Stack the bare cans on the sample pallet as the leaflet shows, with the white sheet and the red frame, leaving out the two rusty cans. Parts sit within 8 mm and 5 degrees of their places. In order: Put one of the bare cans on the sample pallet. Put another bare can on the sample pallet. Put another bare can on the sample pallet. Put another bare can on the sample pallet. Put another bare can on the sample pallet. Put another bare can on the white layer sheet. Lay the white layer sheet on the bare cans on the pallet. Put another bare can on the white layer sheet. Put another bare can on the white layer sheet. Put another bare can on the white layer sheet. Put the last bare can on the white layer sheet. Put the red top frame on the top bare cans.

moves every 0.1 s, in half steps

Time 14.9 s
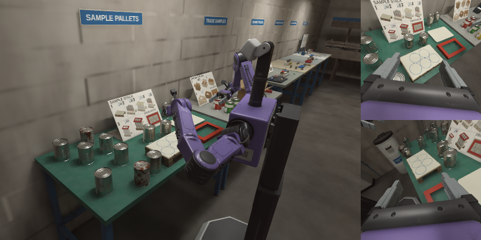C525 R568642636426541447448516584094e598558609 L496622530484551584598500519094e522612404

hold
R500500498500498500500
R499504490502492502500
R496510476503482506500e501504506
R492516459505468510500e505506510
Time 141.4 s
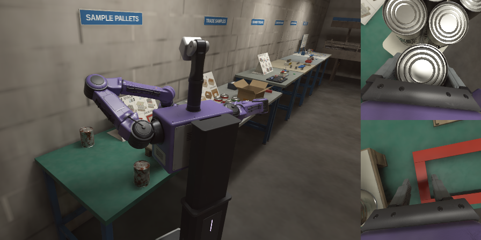C525 R540694628469591527566500575050e626620572 L491644552507589545599500485089e411580495

hold
R496512504 L501510510
R491528509 L504522518498500500500
R487546515 L504530524e507522531
R484554519 L504526524e508518527
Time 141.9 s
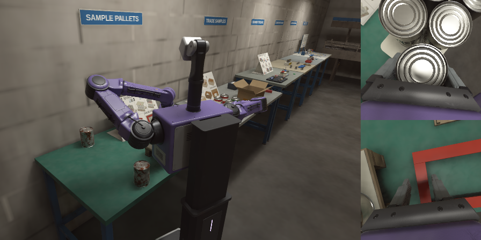C525 R538698629469591527566500575050e623618575 L492647555507589544599500485089e412582498

R484552517 L502518518e506514519
R485544513 L503512510500500500500e507506513
R489534509 L502506502
R492524505 L500502500
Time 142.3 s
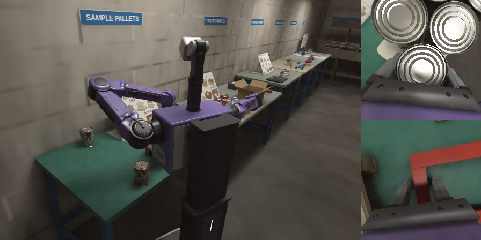C525 R536707632470591527566500575050e617616582 L492651558507589544599500485089e413584501

R496512504 L500500500
R498504502
hold
hold
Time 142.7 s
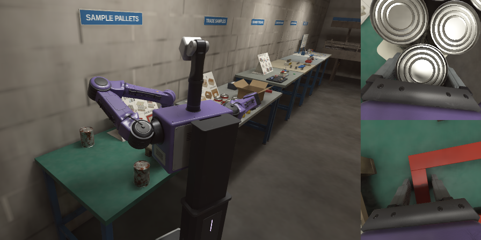C525 R535708633469591527566500575050e616616583 L492651558507590544599500485089e413584501

R500500498500500500460 L500500498500500500510
R500500498500500500460
R500500498500500500460
R500500500500500500490
R500496500500500500490 L500498498
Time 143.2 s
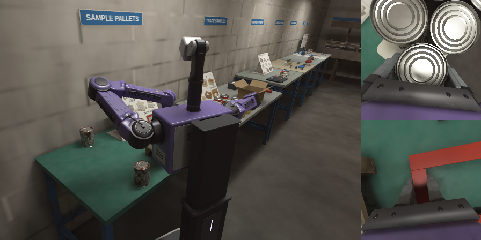C525 R535708632469591527566500575032e616616583 L492651558507590544599500485094e413584501

R500478500500500500490 L499484492
R500454500 L498464482
R498418500 L495440469
R498392498 L495426461e492470455
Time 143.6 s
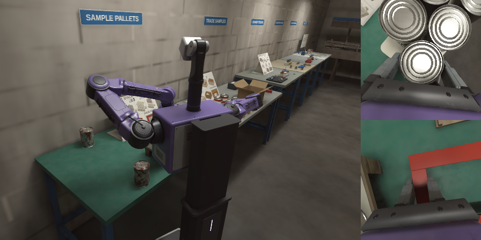C525 R535700632469591527567501575032e619616581 L491644555507589544599500485094e412581498

R494372495502498498500 L493430461500502500500e490476457
R492366495 L493446465500506500500e487488463
R489364493 L483464462500516500500e472508457
R487364491500498498500 L472474455500526500500e455530444
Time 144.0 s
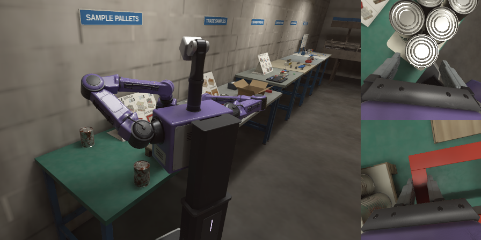C525 R534677631469591527566501575032e623616576 L490635548509589544598500480094e409578490

R481362486500496498500 L449476445498536500500
R476362482 L429474443498540500500
R468364475 L406470454498536500500
R462370471 L390470468500526502500
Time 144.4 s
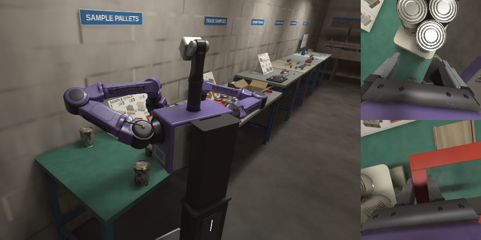C525 R530653628469591526565501576032e623612576 L477630539519589541591500459094e398589474

R455376462502496498500e470452523 L377470487500508502500
R448382453e466448525 L374476499500490502500
R439394440 L377482507498474500500
R430406430 L387492508498462500500
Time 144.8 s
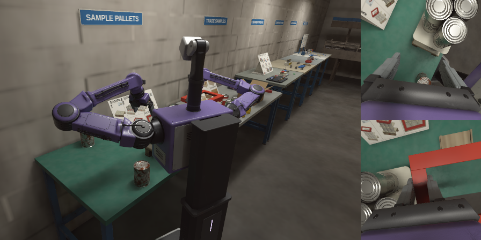C525 R521634619469591526565500576032e617604580 L456626539516589542593500464094e394598456

R423426417 L399500511498456500500
R418442406500496500500 L409508512500456502500
R417462398 L415514513500462502500
R417478394 L416518515500470502500
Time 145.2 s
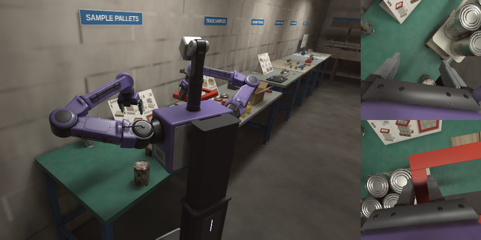C525 R508625605468591525564501577032e608591583 L442627541507590544599500485094e394602449

R417490390502496498500 L418522521
R417496390 L421520525e497526492
R417502390 L436518524500498500500
R417508390e404438496 L452512520
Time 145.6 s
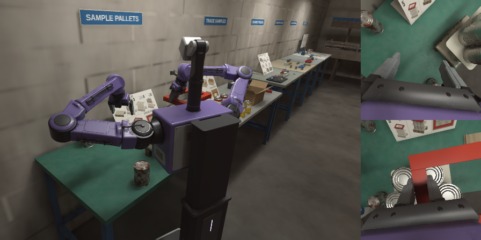C525 R492624584469591526563500578032e594578584 L427631545504590544600499493094e394606447

R417514392500498500500 L473506514
R419520394
R426524405
R437524418
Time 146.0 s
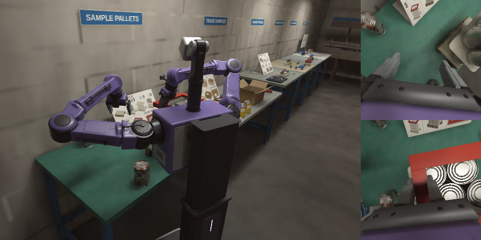C525 R479628567468591525563500578032e577569581 L425631546503590544600500493094e394606447

R451522437
R466516455e445486489
R480510476e466496495
hold
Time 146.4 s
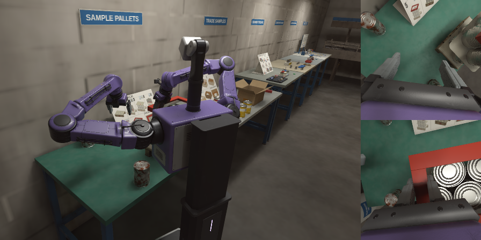C525 R473631559468591525562500578032e566565579 L425631546503590544600500493094e394606447

hold
hold
R502498498502500498500
R500500498
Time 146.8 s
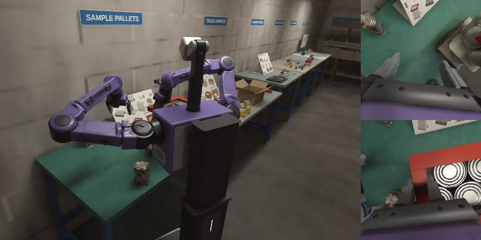C525 R473631559468591525562500578032e566566579 L425631546503590544600500493094e394606447

R500506498
R500512500502500498500
R500518500
R500518500
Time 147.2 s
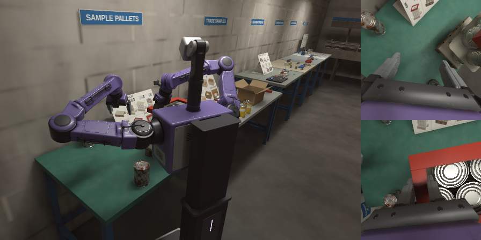C525 R472633559468591525562500578032e565566579 L425631546503590544600500493094e394606447

R500518500502500498500
R502516500
R502518500
R502520500
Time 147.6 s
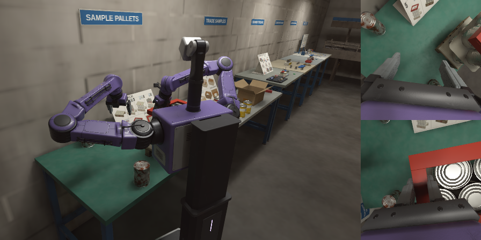C525 R472636559468591526562500578032e564566579 L425631546503590544600500493094e394606447

R502520500
R502516500
R500512500
R500510500
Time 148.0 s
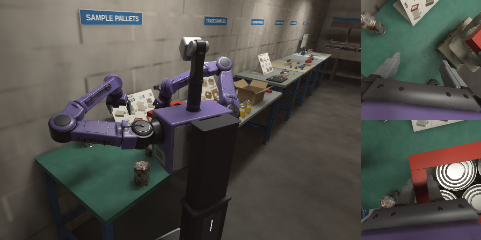C525 R472639559468591526562500578032e563567580 L425631546503590544600500493094e394606447

hold
R502504500500500500510
R502500500500500500508
hold
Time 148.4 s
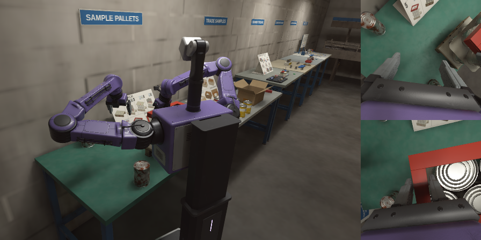C525 R472640559468591525562500578040e563567580 L425631546503590544600500493094e394606447

hold
R500498498
R505484494
R511468491
R517456489
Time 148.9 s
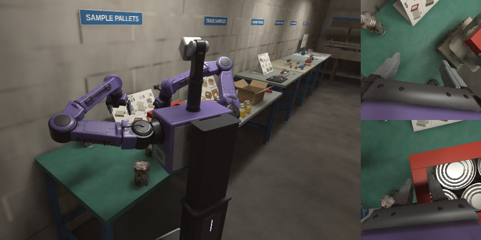C525 R473638558468591526562500578040e564566579 L425631546503590544600500493094e394606447

R521454490500500500505
R526458496e534496497
R536458505500500500526e546500500
R551450517e566506502
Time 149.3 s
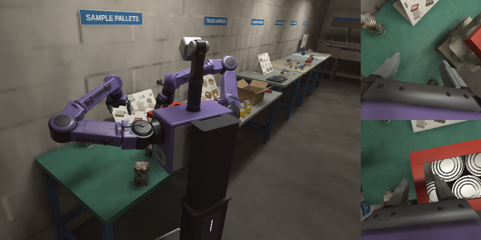C525 R477630557468591526562500578070e570565578 L425631546503590544600500493094e394606447

R566438522500500500524e585508497
R576428525e593514494
R578426523e591518492
R570434522
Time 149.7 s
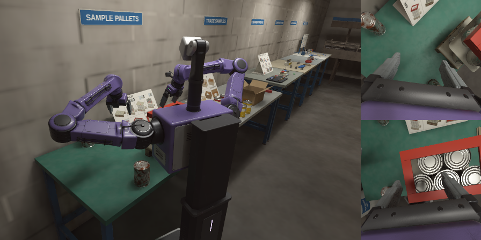C525 R490618561467591526562500578094e586567578 L425631546503590544600500493094e394606447

R559444519
R545458516
R533468511
R520482506
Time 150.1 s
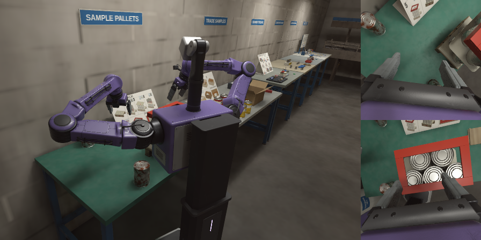C525 R499610564467591525562500578094e596570576 L425631546503590544600500493094e394606447

hold
R502498502
hold
hold
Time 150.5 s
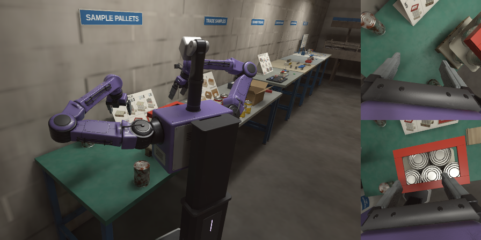C525 R500609565468591526562500578094e597570576 L425631546503590544600500493094e394606447

hold
hold
hold
hold
